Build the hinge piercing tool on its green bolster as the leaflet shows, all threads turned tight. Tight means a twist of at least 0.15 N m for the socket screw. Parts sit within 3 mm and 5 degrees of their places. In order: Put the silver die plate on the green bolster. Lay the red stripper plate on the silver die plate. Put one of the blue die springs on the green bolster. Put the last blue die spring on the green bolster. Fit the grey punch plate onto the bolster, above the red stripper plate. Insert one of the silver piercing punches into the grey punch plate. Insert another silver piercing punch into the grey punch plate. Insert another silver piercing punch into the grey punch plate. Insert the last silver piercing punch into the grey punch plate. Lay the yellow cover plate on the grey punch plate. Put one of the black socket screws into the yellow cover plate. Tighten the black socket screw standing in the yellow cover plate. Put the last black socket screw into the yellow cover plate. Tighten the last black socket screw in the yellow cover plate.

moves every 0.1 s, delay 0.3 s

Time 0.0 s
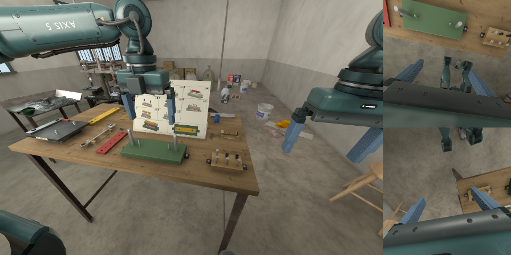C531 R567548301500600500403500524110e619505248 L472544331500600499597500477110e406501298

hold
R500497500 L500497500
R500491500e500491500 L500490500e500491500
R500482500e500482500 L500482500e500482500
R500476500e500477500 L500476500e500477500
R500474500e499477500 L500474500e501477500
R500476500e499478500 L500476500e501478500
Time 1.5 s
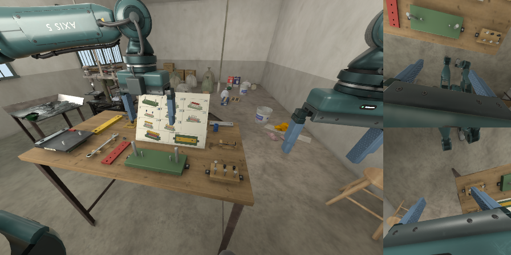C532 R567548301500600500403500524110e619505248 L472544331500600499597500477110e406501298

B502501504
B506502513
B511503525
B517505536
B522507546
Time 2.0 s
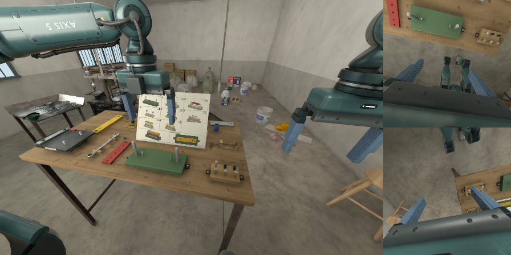C531 R567548301500600500403500523110e619505248 L472544331500600500597500477110e406501298

B526508555
B528509563
B531511569
B534512574
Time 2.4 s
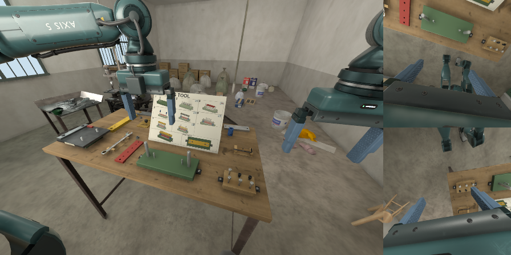C531 R567548301500600500403500523110e619505248 L472544331500600500597500477110e406501298

B536513578
B536513580
B536513580
B535512578
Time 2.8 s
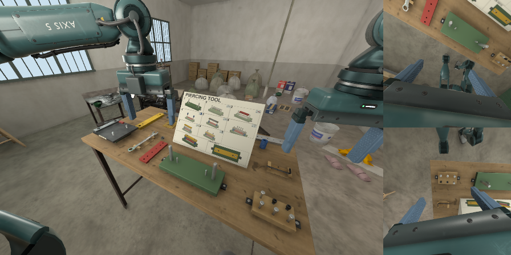C532 R567548301500600500403500523110e619504248 L472544331500600499597500477110e406501298

B534512575
B532511570
B529510564
B526509557
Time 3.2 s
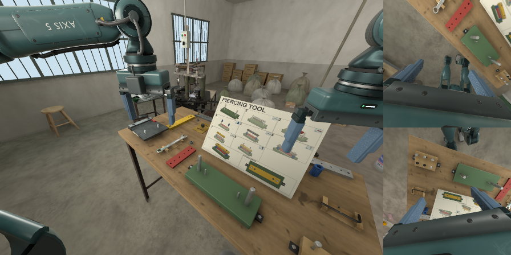C532 R567548301500600500403500523110e619504248 L472544331500600499597500477110e406501298

B522507548
B517505538
B512504527
B507502516
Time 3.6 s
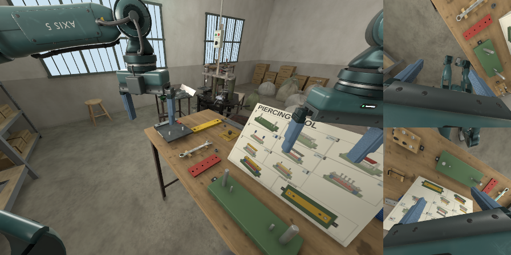C532 R567548301500600500403500523110e619504248 L472544331500600499597500477110e406501298

hold
hold
R508500498500504500460 L496496498500496500500 B500500500
R516500498500509500460 L490492497500491500500
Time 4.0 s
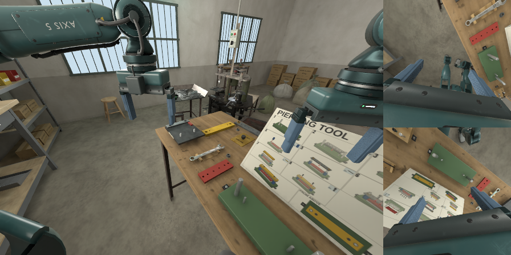C532 R567548301500600500403500523110e619504248 L472544331500600499597500477110e406501298

R528500498500516500460 L483487496500484500500
R540500496500522500465 L478482493500479500500
R552500494500529500500e516514472 L476480492501477500500
R560500494500533500500e516516469 L477481493500479500500
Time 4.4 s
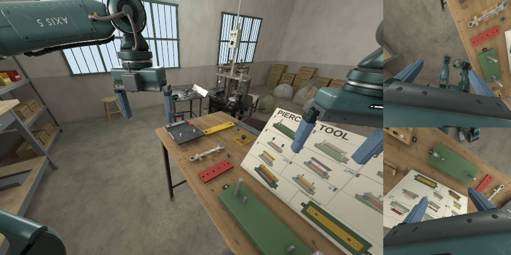C532 R576548300500600500408500540083e622507244 L467540330500600500600500494110e403501296

R564500494500535500500e514518471 L482486495500484500500
R565501494500536500500e512519475 L489491498500489501500
R565501493500536500500e509516479 L495496499
R565500493500536499500 L498499500500499500500
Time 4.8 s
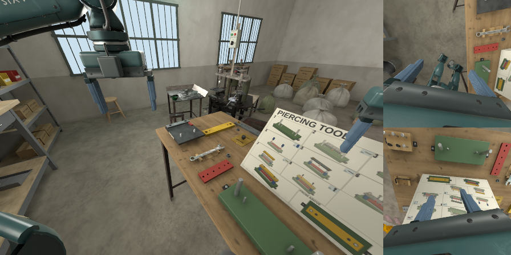C531 R598548298499600500433500574062e628514232 L459533327500600500598500520110e397501290

R565500494500536499500
R565500494500536500500 L500500500
R565503494499536500500
R563507494499535499500e500501500
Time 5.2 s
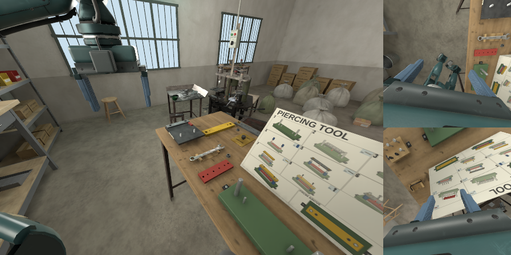C531 R626548295499600500480500598062e632520225 L457532327500600500597500524110e397501289

R556520495500531499500e501504499
R549534496500527499500
R542548497500523499500
R536555498500519499500
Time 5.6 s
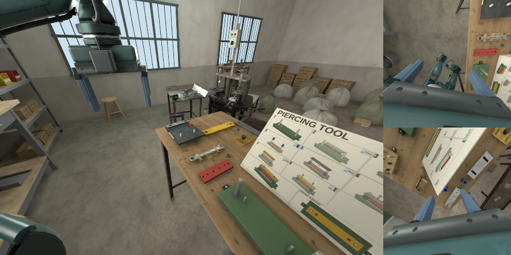C531 R654554292499600500535500594062e632522224 L457532327500600500597500524110e397501289

R532558499500517499500
R530558499500517500500
R530558499501517500500
R529557499501516499500e501517512
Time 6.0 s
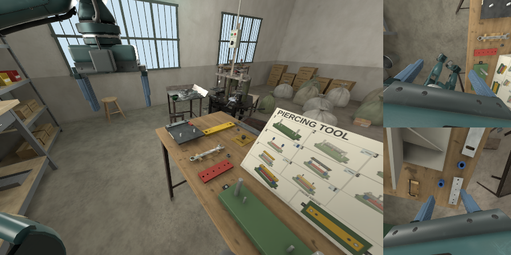C531 R670578290499600499560501580062e634529225 L457532327500600500597500524110e397501289

R526552499500514499500e500518517
R522545499500512500500e498515519
R516533500501508500500
R510521500501505499500
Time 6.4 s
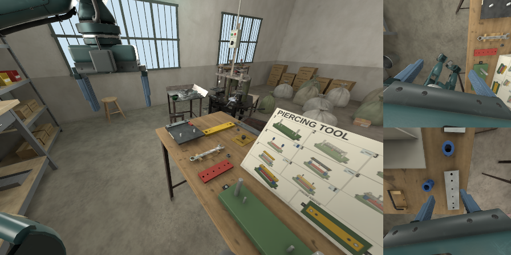C531 R680599289500600499575501566062e634536230 L457532327500600500597500524110e397501289

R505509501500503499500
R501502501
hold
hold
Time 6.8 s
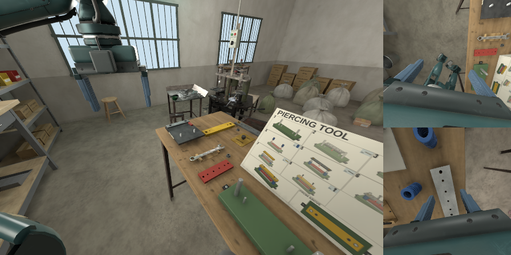C531 R685609289500600500581500559062e634540236 L457532327500600500597500524110e397501289

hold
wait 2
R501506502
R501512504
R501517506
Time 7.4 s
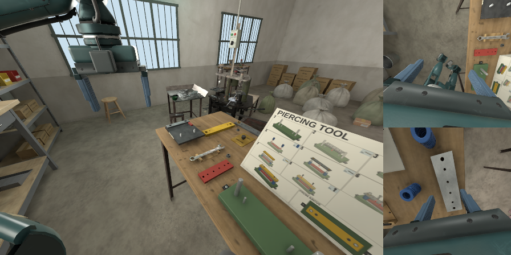C531 R685609289500600500581500559062e634540236 L457532327500600500597500524110e397501289

R501520506
R500518504
R500513502501500500500
R500506500
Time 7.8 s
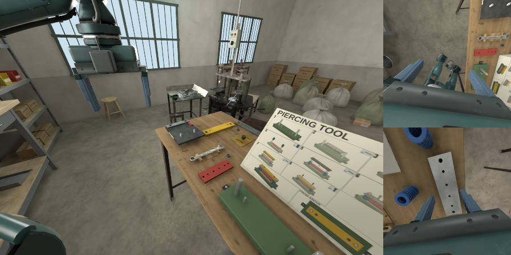C531 R685616291500600500581500559062e633543240 L457532327500600500597500524110e397501289

hold
hold
hold
R500500500500500500460
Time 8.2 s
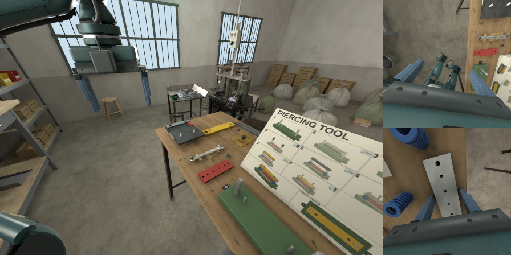C531 R685619291500600500581500559062e632545241 L457532327500600500597500524110e397501289

R500500500500500500460
R500500500500500500460
R500500500500500500460
R500500500500500500490
R500500500500500500490
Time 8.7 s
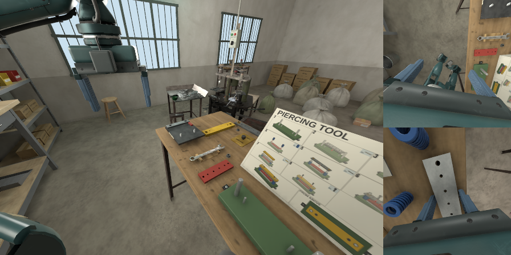C531 R685619291500600500581500559050e632545241 L457532327500600500597500524110e397501289

R500495500500500500490
R500486500
R499473497
R495461492
R490456480500500500500
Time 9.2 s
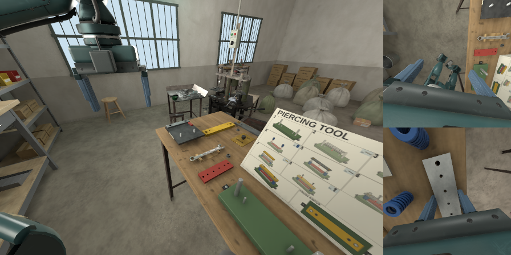C532 R685618291500600500581500559050e632544240 L457532327500600500597500524110e396501289

R483462468
R476469460500501500500
R471472459
R468471461
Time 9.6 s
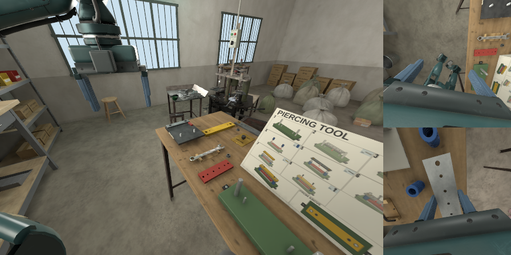C532 R680601281500600500581500559050e635538224 L457532327500600500597500524110e397501289

R464470464500501501500
R460470469e489525464
R457471474
R454471480500500500500
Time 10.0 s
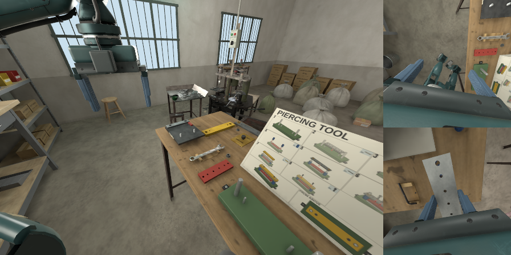C532 R668591267500600500582500557050e632546201 L457532327500600500597500524110e397501289

R452471486500501500500e493502482
R453472493e496492487
R457476499e500488496
R464484503499500501500e501489498
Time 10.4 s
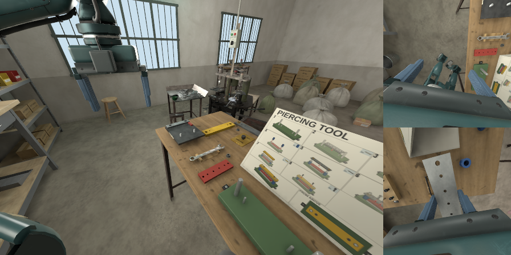C532 R647578257501600501583499556050e628553191 L457532327500600500597500524110e397501289

R469494505e501491499
R468502508
R460509513500501500500
R454513518
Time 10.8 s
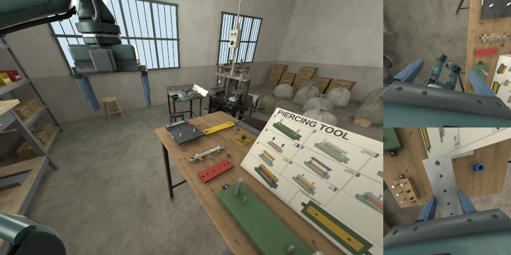C532 R634574258500600500583500556050e628549189 L457532327500600500597500524110e397501289

R451514521
R452515524499501501500
R453515527
R454515530500501500500
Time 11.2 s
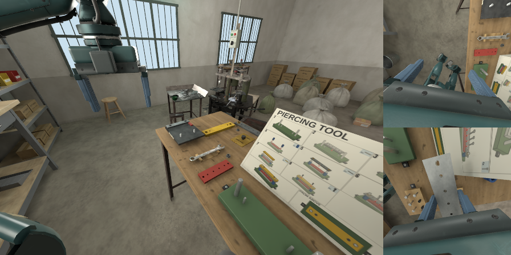C532 R615580265501600501584499555050e630546194 L457532327500600500597500524110e397501289

R455515531
R456515532
R457515534500501501500
R458515535e494492562
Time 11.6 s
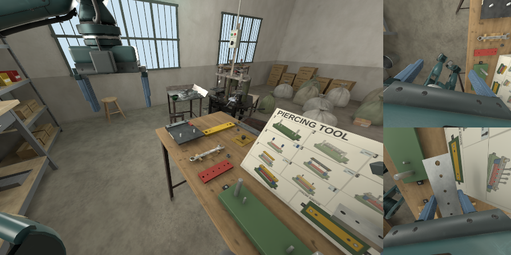C532 R596588277501600500585499553050e635541213 L457532327500600500597500524110e397501289

R459515536500501500500
R461513536
R462513535
R469511530501501501500
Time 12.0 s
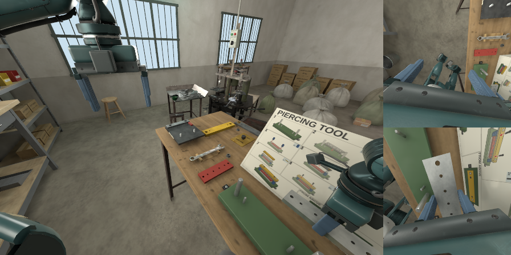C532 R578595291500600500585500552050e632538240 L457532327500600500597500524110e397501289

R478507522
R488502513
R495499505500500500500
hold
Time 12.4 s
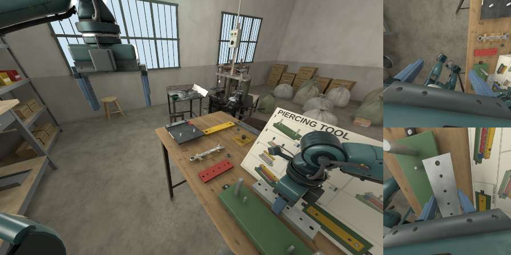C532 R564601304500600500586500551050e625539258 L457532327500600500597500524110e397501289

hold
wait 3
R494498495
R489499488501500500500
R483500482
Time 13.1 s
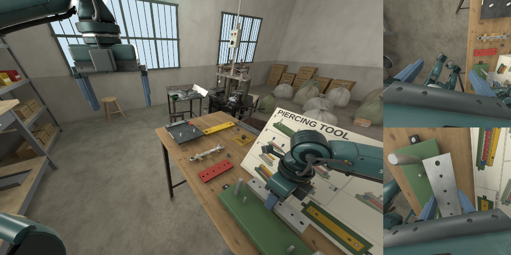C532 R563601304500600500586500551050e624539260 L457532327500600500597500524110e397501289

R481500479501500501500
R484502482e497499504
R489502488e499499503
R495501494e497499503
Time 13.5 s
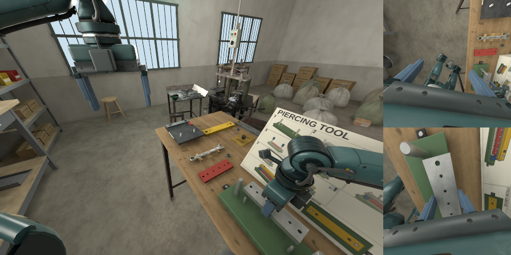C532 R557602298499600501586500551050e623540261 L457532327500600500597500524110e397501289

R498499498e499499501
Re501499499
hold
hold
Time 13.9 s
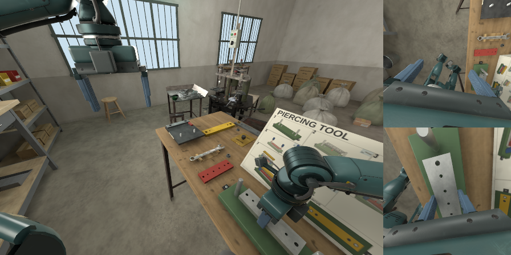C532 R554604294499600501586500551050e623540262 L457532327500600500597500524110e397501289

hold
R500499500
R500502500
R500503500
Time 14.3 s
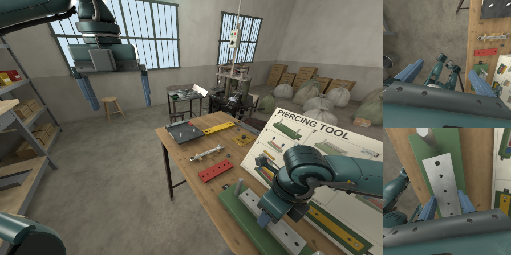C532 R554604294499600501586500551050e623540262 L457532327500600500597500524110e397501289

R500503500
R500503500
R500504500
R500503500
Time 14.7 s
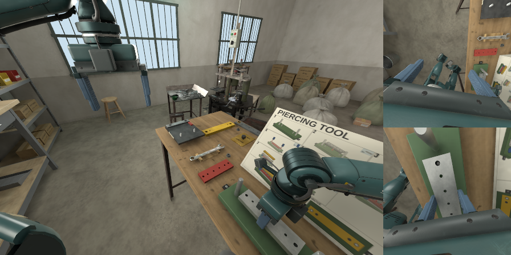C532 R554606295499600501586500551050e623541262 L457532327500600500597500524110e397501289

R500503500
R500503500
R500503500
R500503500
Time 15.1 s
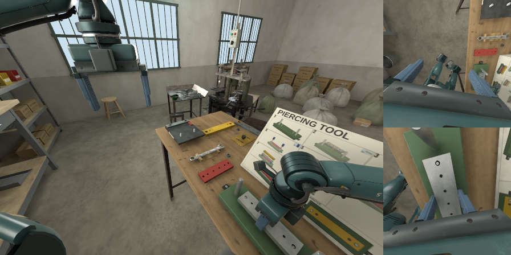C532 R554609295499600501586500551050e623542262 L457532327500600500597500524110e397501289

R500503500
R500503500
R500503500
R500503500
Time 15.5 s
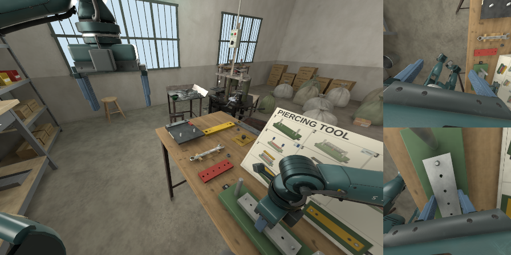C532 R554611294499600501586500551050e623544263 L457532327500600500597500524110e397501289

R500502500
R500502500
hold
R500498500
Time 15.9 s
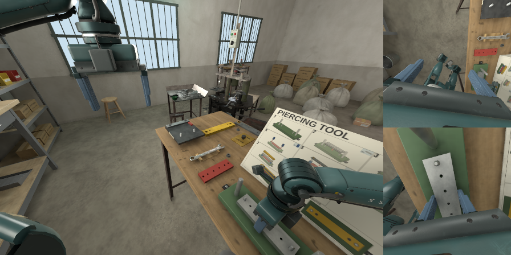C531 R554612295499600502586500551050e623544263 L457532327500600500597500524110e397501289

hold
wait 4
R500500500500500500512
hold
hold
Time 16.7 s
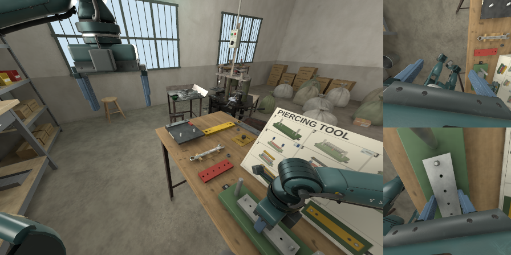C532 R554612295499600502586500551050e623544263 L457532327500600500597500524110e397501289

hold
R500499500
R500492500
R500483500
R498474503500497500500
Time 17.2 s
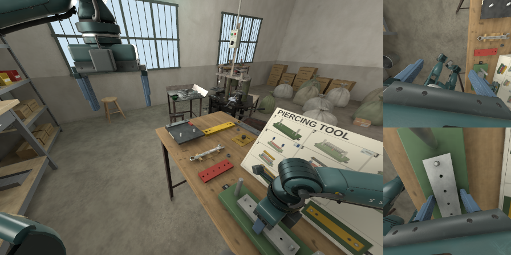C531 R554612295499600502586500551062e623544263 L457532327500600500597500524110e397501289

R495468509500492500500
R489469519500483499500
R483473529500475499500
R478473539499467500500
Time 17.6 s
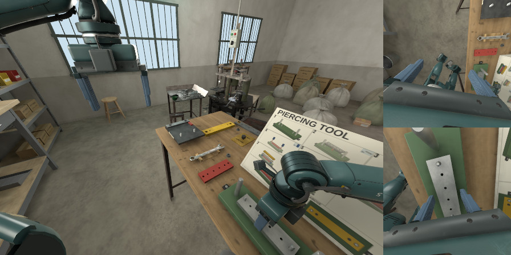C531 R554604296499600502584500554062e622540263 L457532327500600500597500524110e397501289

R476471545499461500500
R475473547500459500500e465485531
R475481546500460500500e464491529
R476497544501463500500e464501527
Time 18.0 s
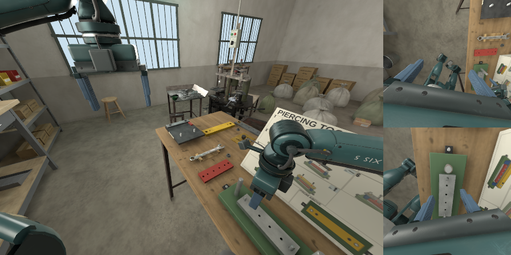C531 R546591310499600500556500583062e612535275 L457532327500600500597500524110e397501289

R478515541501465500500
R480532538501467499500
R481543536501469499500
R484544532501473500500
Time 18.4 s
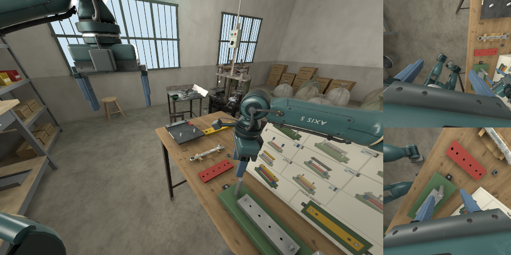C531 R535588331499600500496500600062e596534287 L457532327500600500597500524110e397501289

R487538526501478500500
R491527519501484500500
R494518512501490500500
R498510506501495500500
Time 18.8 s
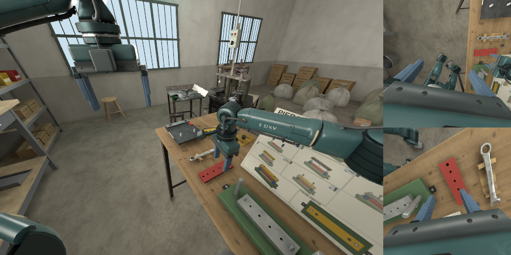C532 R528603343500600499461501592062e583543294 L457532327500600500597500524110e397501289

hold
hold
hold
hold
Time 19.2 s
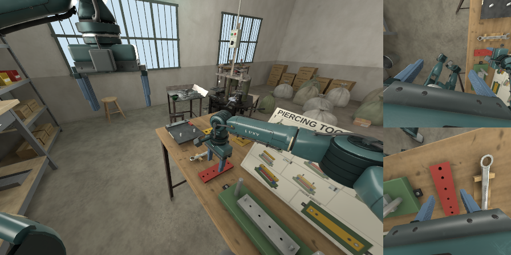C532 R526609348500600500449500586062e579546295 L457532327500600500597500524110e397501289

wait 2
R504510501
R508519502
R507524502
R504521501
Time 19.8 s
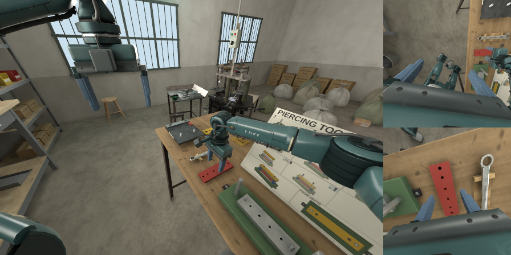C531 R526609348500600500449500586062e580547295 L457532327500600500597500524110e397501289

R501513500
hold
hold
hold
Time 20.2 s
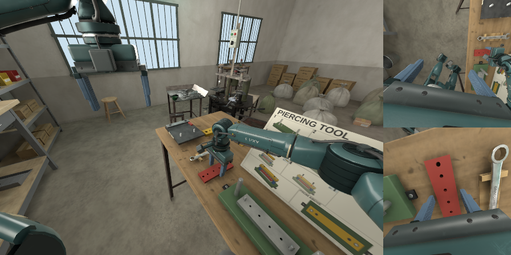C532 R528619348500600500449500586062e580551294 L457532327500600500597500524110e397501289

R500500500500500500460
R500500500500500500460
R500500500500500500460
R500500500500500500460
R500500500500500500490
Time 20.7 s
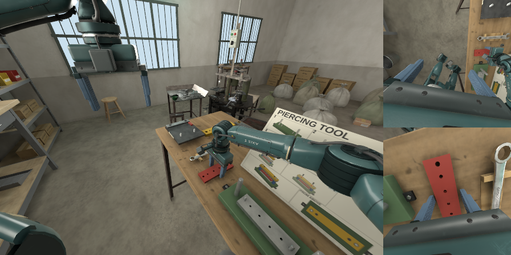C531 R528619348500600500449500586053e580551294 L457532327500600500597500524110e397501289

R500500500500500500490
R500495500500500500490
R500487500
R500474499500501500500
R502464497500503500500
R506459491500508500500
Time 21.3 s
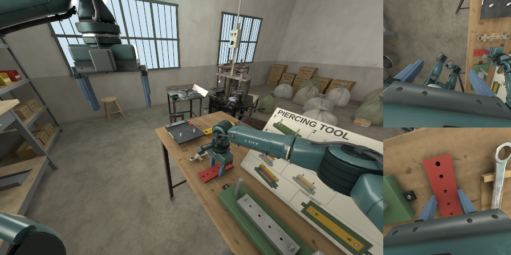C532 R528618348500600500449500586049e580550294 L457532327500600500597500524110e397501289

R512462484500514500500
R516464478500520500500
R519464474500524500500
R520466473500525500500
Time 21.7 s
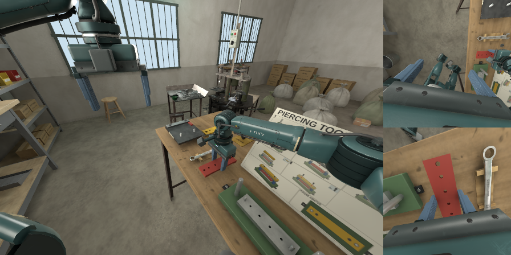C532 R530604345500600500456500590049e586542292 L457532327500600500597500524110e397501289

R518472475500524500500
R517481477500522500500
R517490477499522500500
R518496475499523500500
